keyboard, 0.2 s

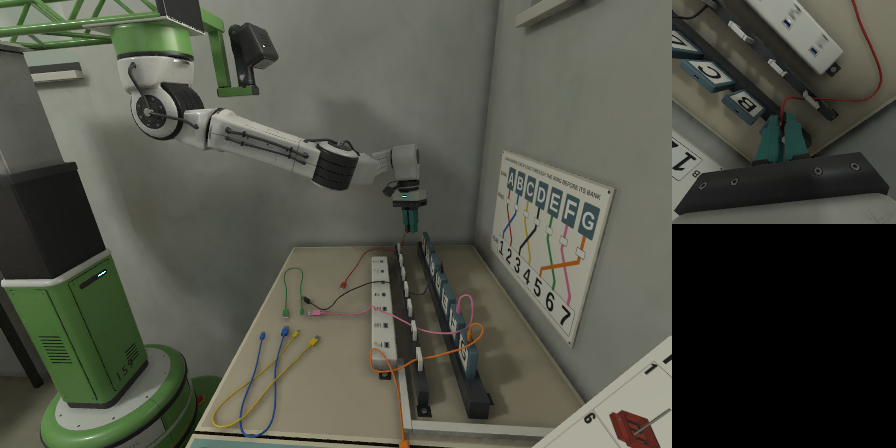R 217 384 919, 5 98 -17, -71 16 68, 10. Base. Camera 514, -2 36 93, 100 6 0

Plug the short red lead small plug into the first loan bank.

> d6 r3 s2 k4 q15 j2 x10
